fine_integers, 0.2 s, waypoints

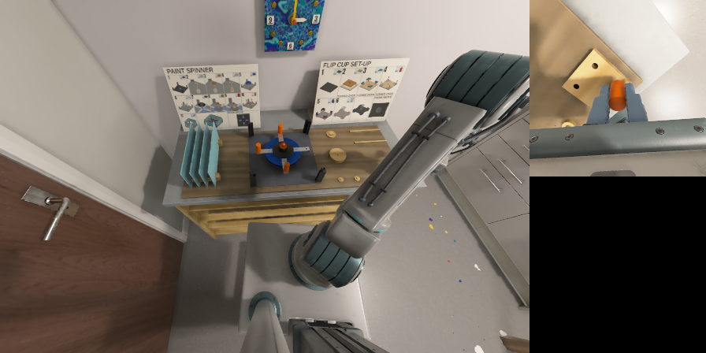R 404 -407 51, 0 0 -100, -56 -83 0, 19. Base. Camera -9 153 661, 51 3 -86, 5 -100 0
40389,-40722,5119,-30028,9142,-50,1883,0,0,0

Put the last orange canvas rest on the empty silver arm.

40651,-39819,7550,-30038,9138,-67,908,-1,0,4
